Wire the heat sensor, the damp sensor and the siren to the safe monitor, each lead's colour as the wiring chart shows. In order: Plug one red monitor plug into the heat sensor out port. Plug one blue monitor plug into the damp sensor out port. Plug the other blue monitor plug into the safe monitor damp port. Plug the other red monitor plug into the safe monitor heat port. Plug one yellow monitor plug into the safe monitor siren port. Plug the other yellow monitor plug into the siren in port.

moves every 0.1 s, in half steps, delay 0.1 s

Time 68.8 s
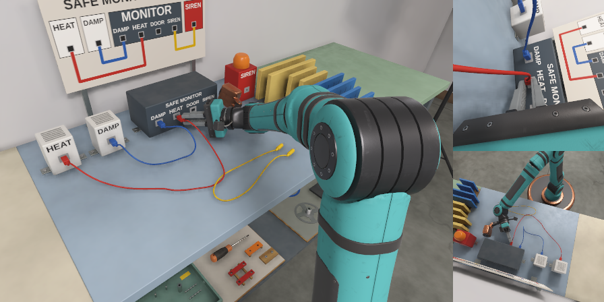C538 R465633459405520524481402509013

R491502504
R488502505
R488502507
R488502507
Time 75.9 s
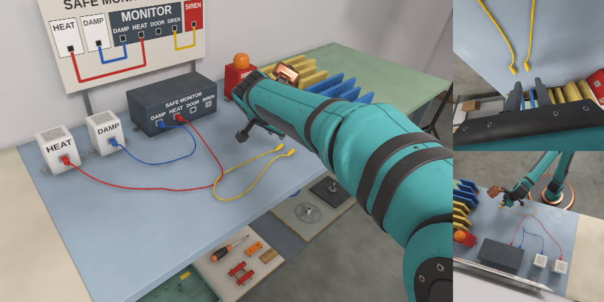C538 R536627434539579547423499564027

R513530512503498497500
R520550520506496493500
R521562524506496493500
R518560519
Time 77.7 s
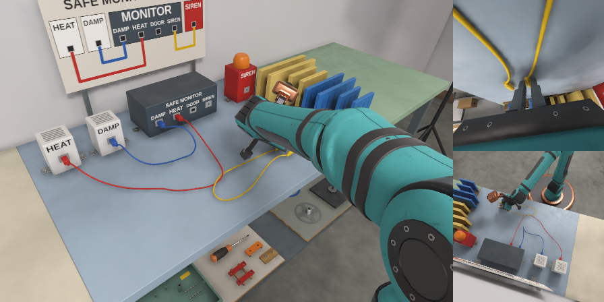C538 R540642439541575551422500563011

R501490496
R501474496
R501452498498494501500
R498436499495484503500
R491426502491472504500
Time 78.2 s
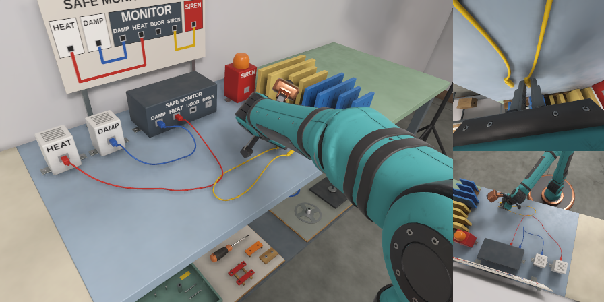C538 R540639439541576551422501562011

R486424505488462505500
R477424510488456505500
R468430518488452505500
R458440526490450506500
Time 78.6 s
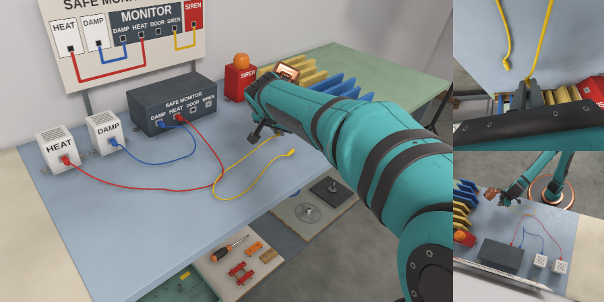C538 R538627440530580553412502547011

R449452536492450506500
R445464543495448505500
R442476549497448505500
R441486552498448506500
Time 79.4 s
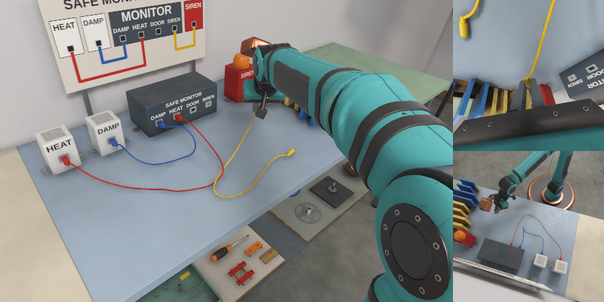C538 R521618454495584554400500491011

R442510553507448504500
R442510553511450505500
R445512552513450507500
R448510548513454507500
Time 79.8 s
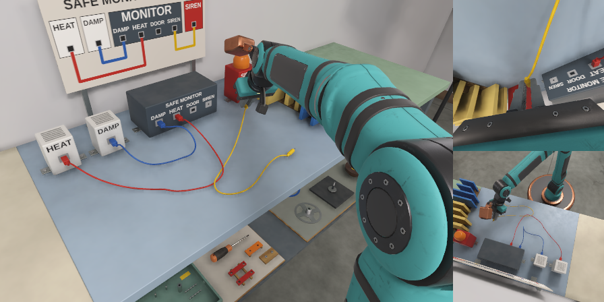C538 R512620463478582553407499463011

R455510544513458506500
R461508537511466505500
R468506533509476504500
R475504524505484503500
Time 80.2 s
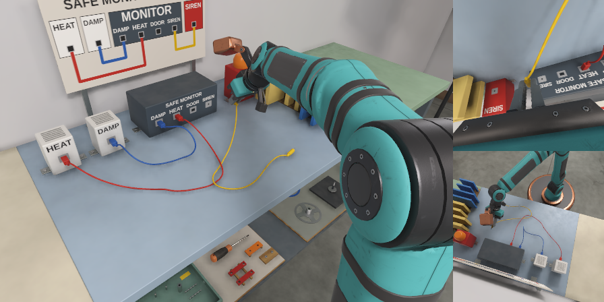C538 R504622471463577551419500442011

R483504516
R489502510
R495498503502498501500
R498498501
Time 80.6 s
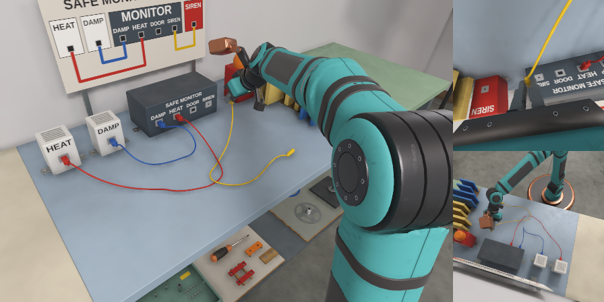C538 R500623475458576550423500436011

hold
hold
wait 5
R493506496
R483516495
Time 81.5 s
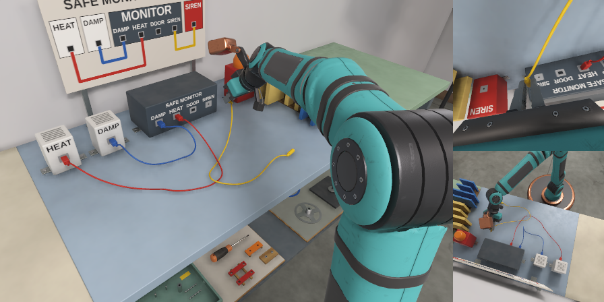C538 R500623475458575550423500436011

R470528496
R463534498
R458536501
R459532506
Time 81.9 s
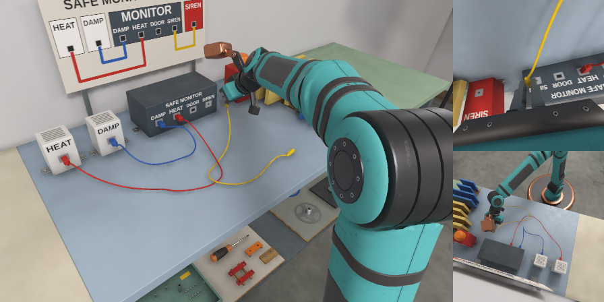C538 R496627475458575550423500436011

R466520510
R474510514
R480502513
R487500511
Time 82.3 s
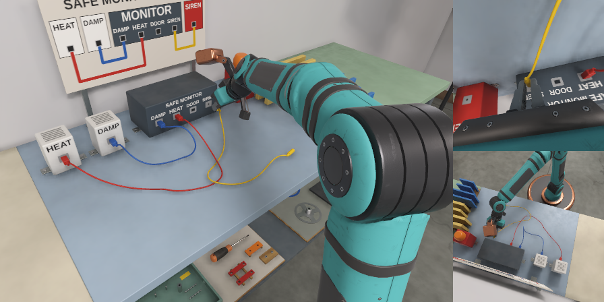C538 R490631477458575550423500436011

R489498510
R492496508
R492498508
R494498507
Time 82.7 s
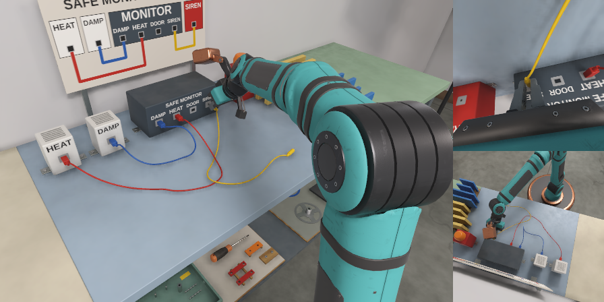C538 R488632479458575550423500436011

R492496508
R492494508
R491496510
R491498510
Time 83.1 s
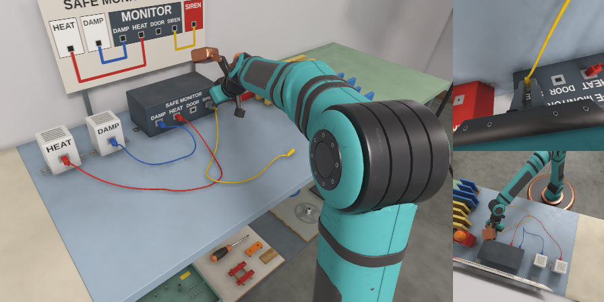C538 R487632480458576550423500436011

R489498511
R489496511
hold
hold
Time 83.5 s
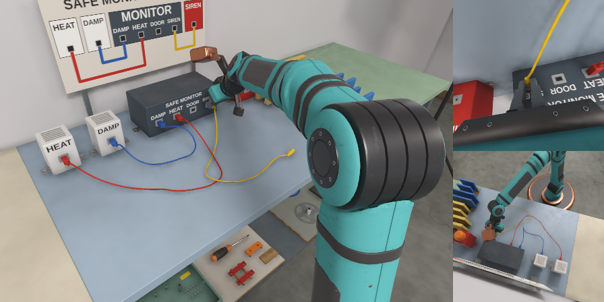C538 R486632481458576550423500436011

hold
R498496501
R501496498
R501496496
hold
R501496496
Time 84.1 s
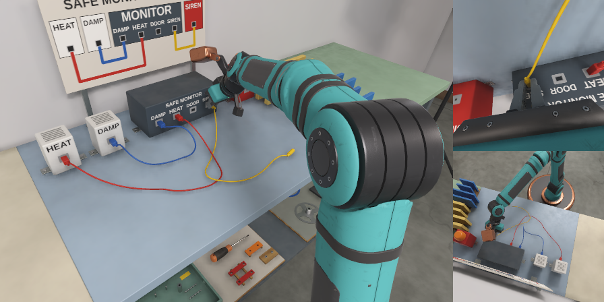C538 R486632482458576550423500436011

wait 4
R502494494
hold
hold
R502494494500500500516
hold
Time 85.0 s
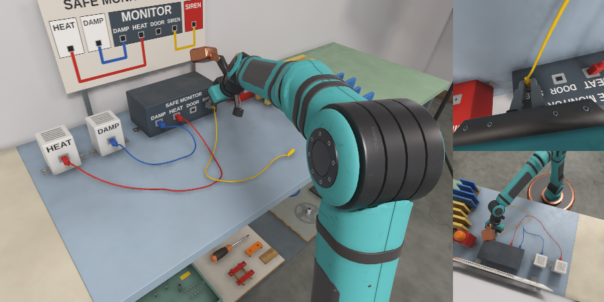C538 R486632482458575551423500436011

R502494494
hold
R501492496
R504478493
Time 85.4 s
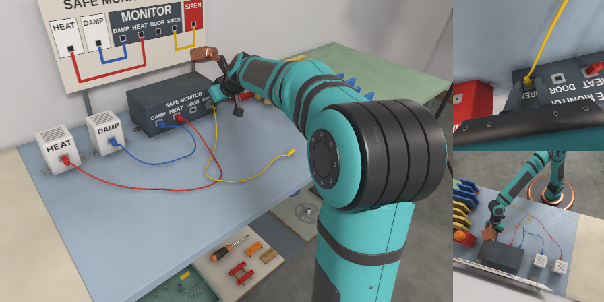C538 R486632481458575550423500436027

R512464485498504499500
R524452473496510499500
R535454462492520500500
R546466450488528499500
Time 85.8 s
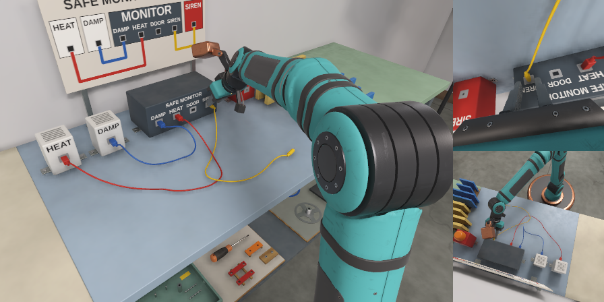C538 R488627479460576551421499438027

R555482440484536498500
R561490435482540497500
R564494432483544495500
R564492430483546495500
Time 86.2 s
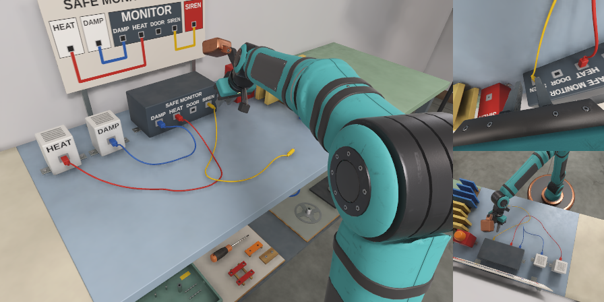C538 R497624470470581551411495455027

R564494430485548494500
R564492430487548494500
R564494430491548494500
R564494430493548494500
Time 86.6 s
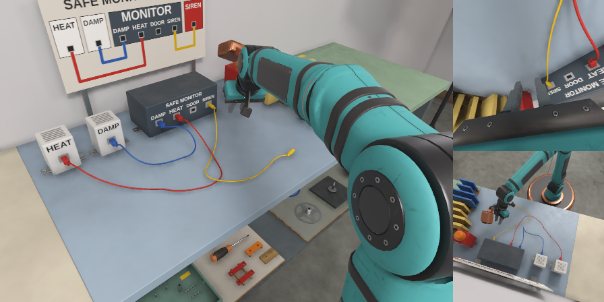C538 R507623459485586549402494480027

R564494430496548493500
R564494432498550493500
R564494432502550492500
R564494432504548493500
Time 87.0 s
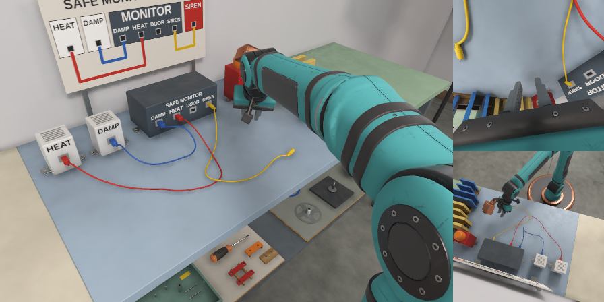C538 R518623448501587549400497508027

R564494432506548493500
R564496432508548494500
R563498434510548492500
R565500434511548490500
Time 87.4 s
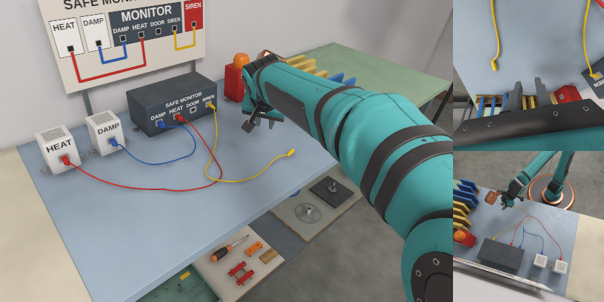C538 R528622437517585550406499534027

R563502442513544491500
R559506449510540492500
R551512462510532494500
R544514476505524495500
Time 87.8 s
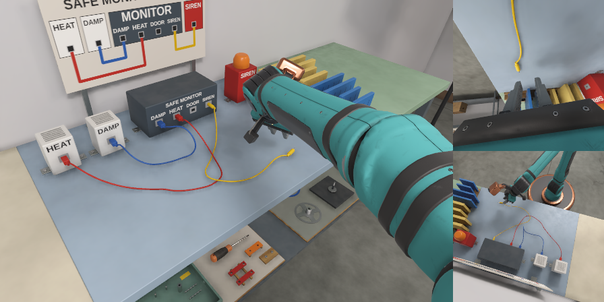C538 R538623429533581549417500556027

R532514488503516495500
R519512497
R511508499501504498500
hold
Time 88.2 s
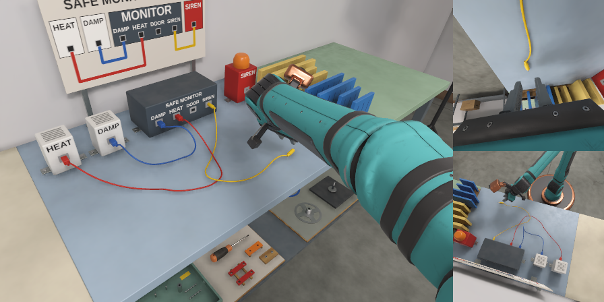C538 R543626427539579548422500563027

R502500499
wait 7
R501498498
hold
hold
R507514506502500499500
R513532514505498497500
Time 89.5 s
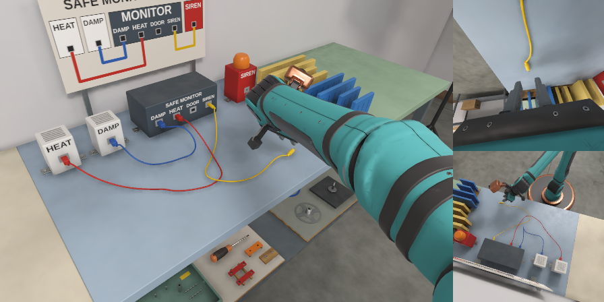C538 R543626427539579547423500563027

R521554524507496496500
R524564527507496496500
R521562524
R516554517503498497500
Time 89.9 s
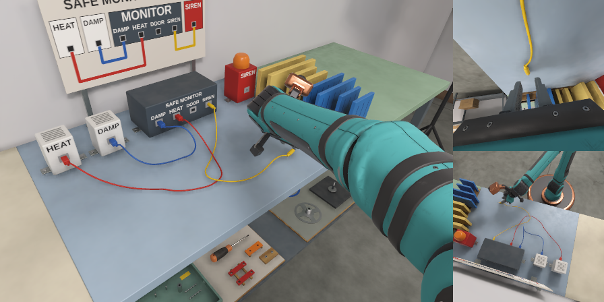C538 R546633431540577550422500562027

R510534509
R505522503
hold
R502504499
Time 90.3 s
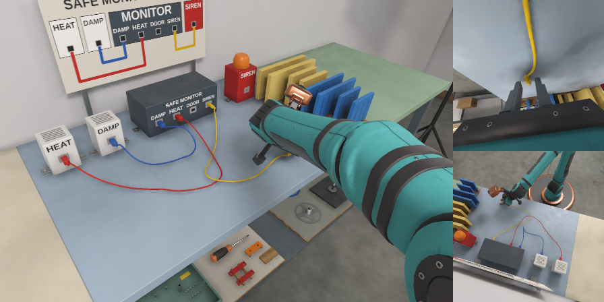C538 R548641433541575552421500562027

R501500498
hold
hold
hold
hold
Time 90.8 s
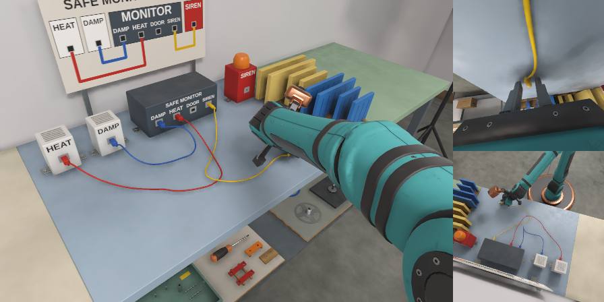C538 R548642433541575552421500561027

R501496496502500501497
R503496497502500501490
hold
hold
R501496498
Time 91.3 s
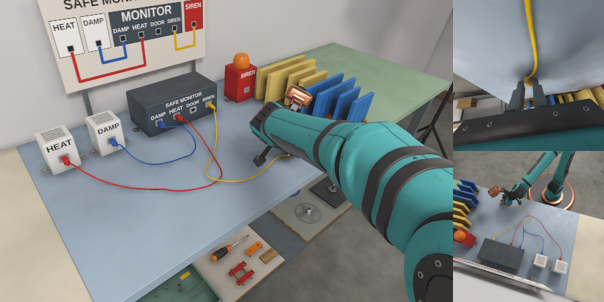C538 R548642433540575552421500561017

R501496498500500500483
hold
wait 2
R501488496
R499474496
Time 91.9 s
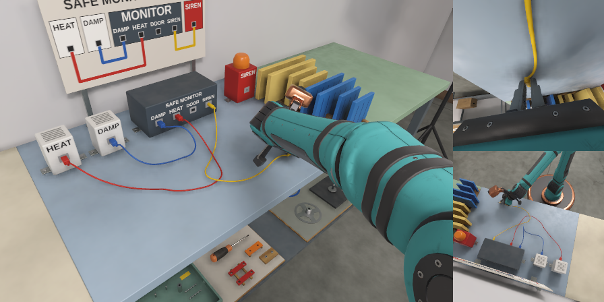C538 R548642433540575552421500561011

R500452500501494498500
R498432506503484497500
R499420518504474493500
R496418532505464489500
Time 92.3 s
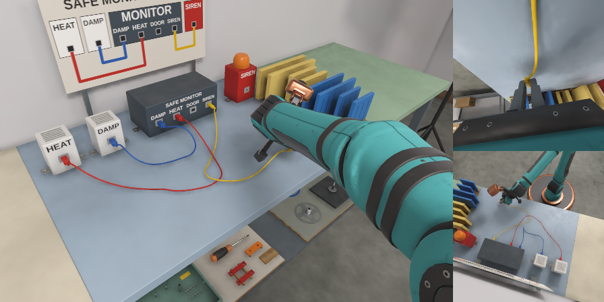C538 R548636434539575553419500559011

R492424545506458485500
R487438557505454481500
R481450563503454480500
R476462568502454478500
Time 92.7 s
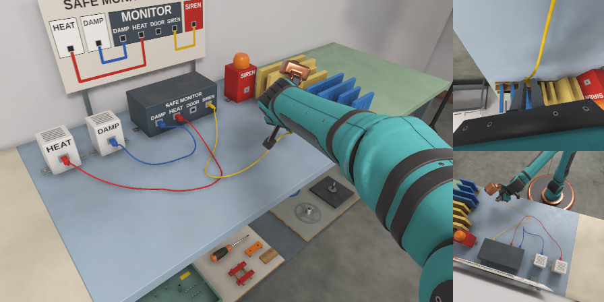C538 R547624440532571563409506540011

R471472569502454478500
R467484570500454475500
R465492569500454475500
R463498569500456475500
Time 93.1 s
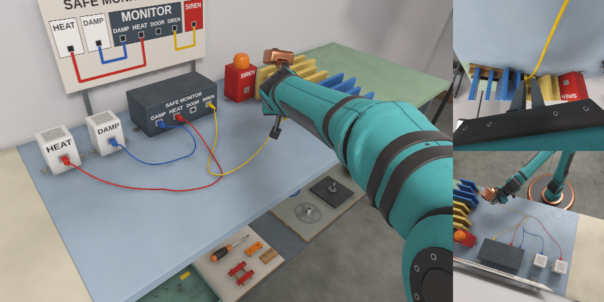C538 R543619452524567570403518516011

R462504566502456476500
R460508566503456474500
R460512564503458474500
R460514564503458472500
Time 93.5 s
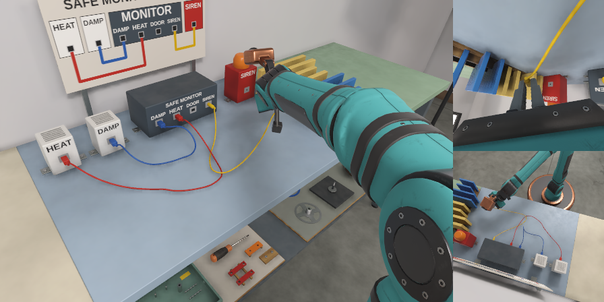C538 R536620463515564575406532492011

R458516563503458472500
R459518561504458470500
R457518561506460470500
R457518561508460471500
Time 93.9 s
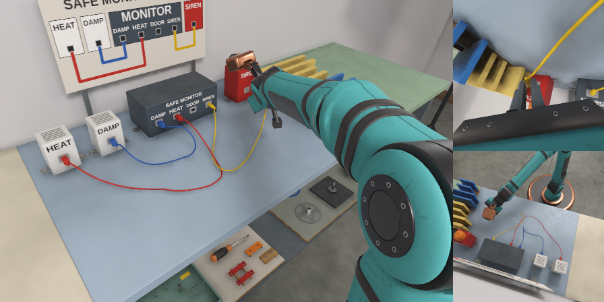C538 R530623474508561579417547471011

R457518559508462471500
R461516554507466473500
R465514545508474479500
R470510535506480485500
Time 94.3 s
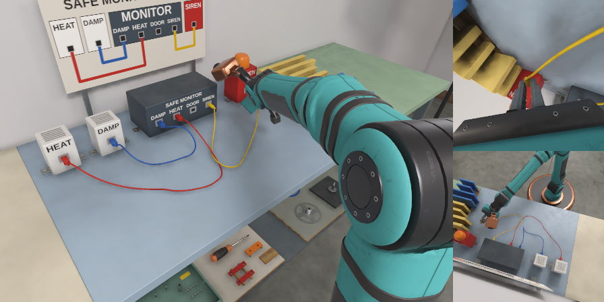C538 R523627484500558582434561457011

R476508527504486491500
R485504519
R491500510
hold
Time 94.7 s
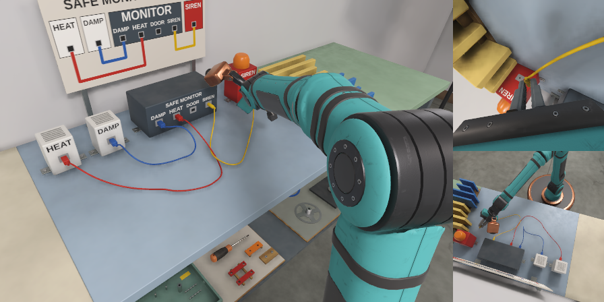C538 R518629489497556583442567453011

R498496501
hold
hold
hold
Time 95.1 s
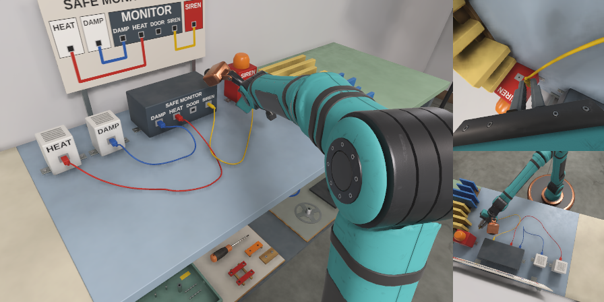C538 R518629490496556583443567453011

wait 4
R510500509498500499500
R519504524
R528510543
R533512556
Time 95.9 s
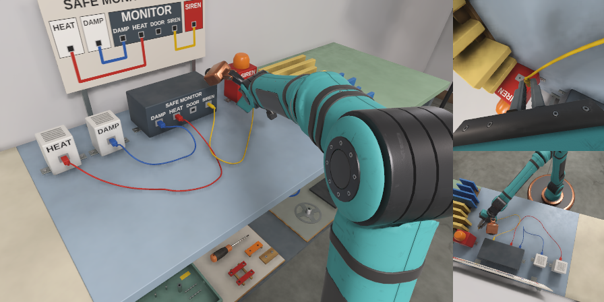C538 R519629492496556583443567452011

R529510562
R524508558
R512504547
R501502535
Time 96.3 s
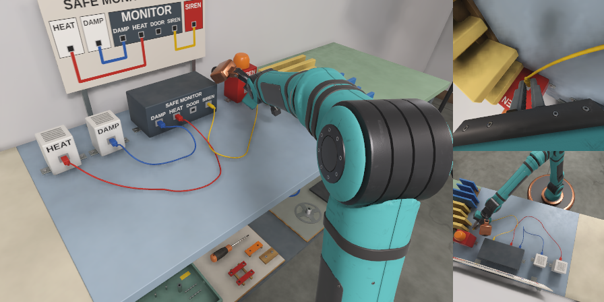C538 R523632501496557582443566452011

R494498523
R490498516
R491496510
R492494508
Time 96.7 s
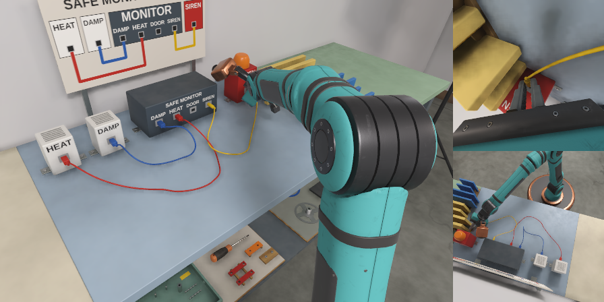C538 R523632507496557582443567452011

R494496509
R494498509
R492498506
R490496508
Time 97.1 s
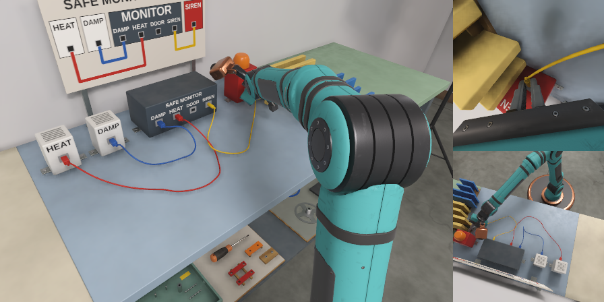C538 R522632508496556582443567452011

R491498510
R491498510
R491498510
R489498511
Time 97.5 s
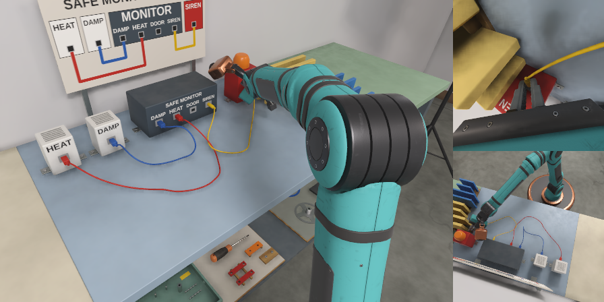C538 R521632509497557582443567452011

hold
hold
hold
R498496499
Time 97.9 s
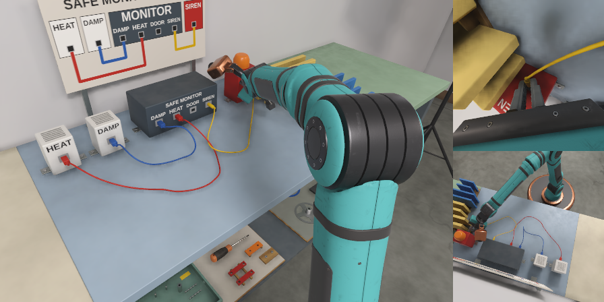C538 R520632510497557582443567452011

R501496496
hold
R502496494
R502496494
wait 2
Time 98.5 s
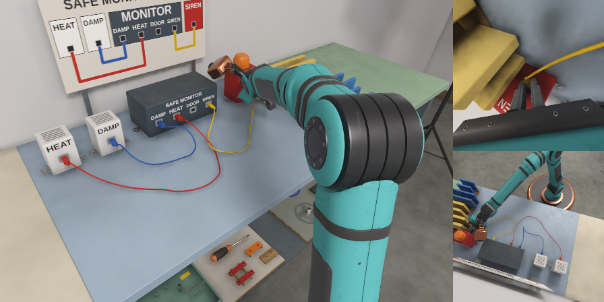C538 R520632510497556583443567452011

R502496494500500500513
hold
hold
hold
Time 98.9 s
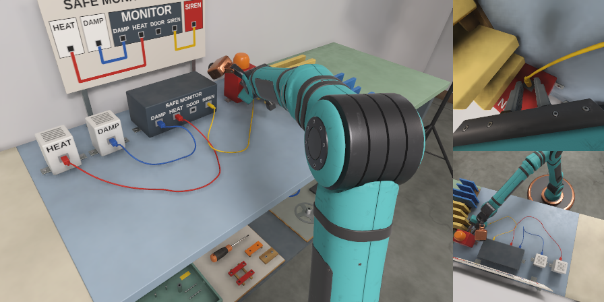C538 R520632510497556583443567452024

R500492494
R496484484
R491470473498500501500
R486456459493502502500
R479440447488502505500
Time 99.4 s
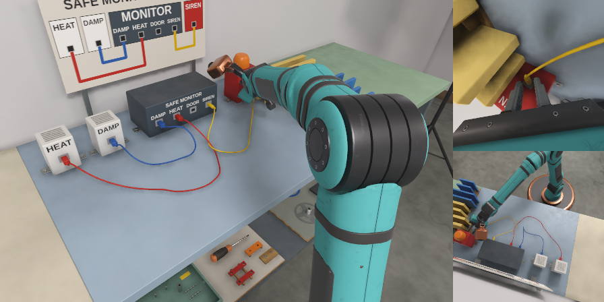C538 R520630508497557582443567452024

R472426433481504509500
R466418418474504514500
R461416405469504515500
R458418394467504516509
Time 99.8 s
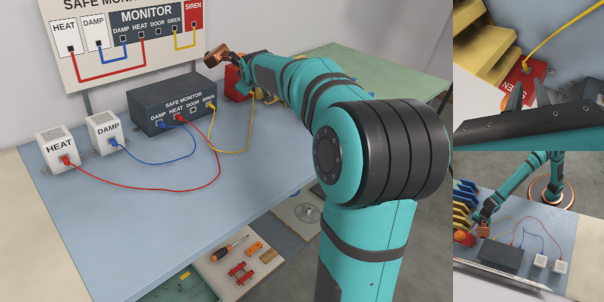C538 R516620499496563577439560448024

R457422387466506518500
R457426383466506518527
R458428379464506517500
R458428377464506517518
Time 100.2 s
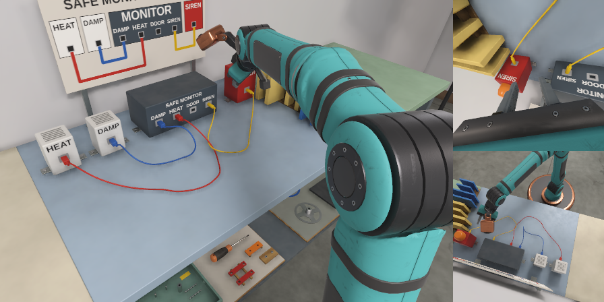C538 R509608481491576565433543440052

R457430375464506517500
R457432375464506517519
R457434375464506517500
R459436382466504518519
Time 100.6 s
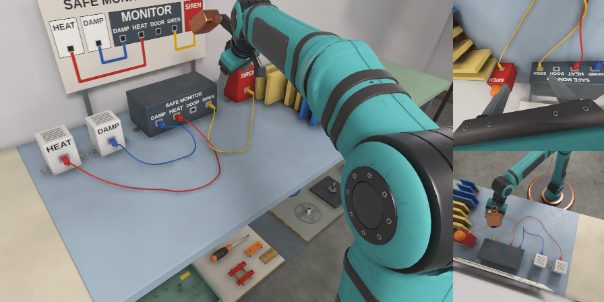C538 R502597462486586549427525436089

R464444393469504517500
R471452414474504514500
R478464434481504509500
R486476453486502507500
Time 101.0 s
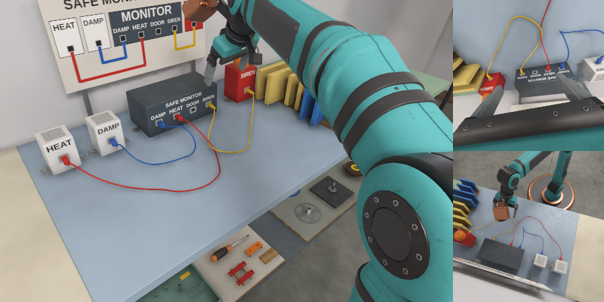C538 R496588445479591535424507435108

R492484469
R494490482495500503500
R497494489
hold
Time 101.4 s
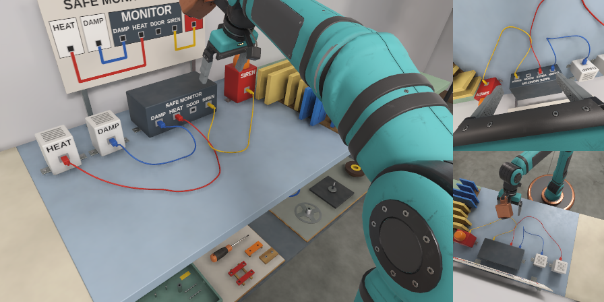C538 R494585439476593529423501436108

hold
hold
hold
hold
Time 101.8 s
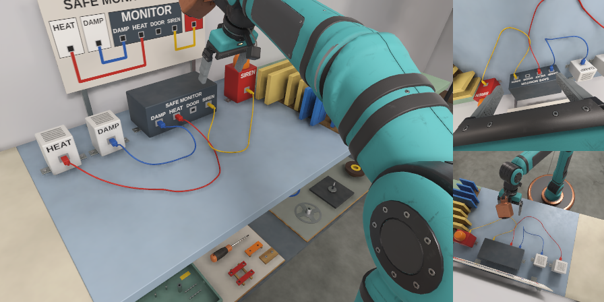C538 R494585438476593529423500436108

hold
hold
hold
hold
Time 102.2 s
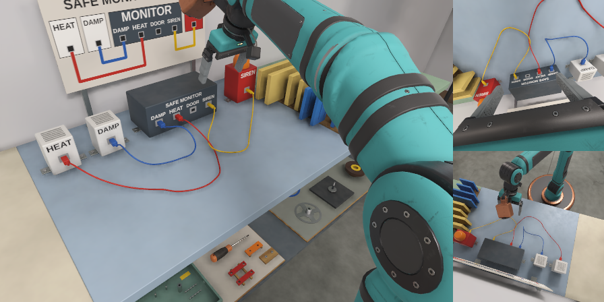C538 R494585438476593529423500436108

done
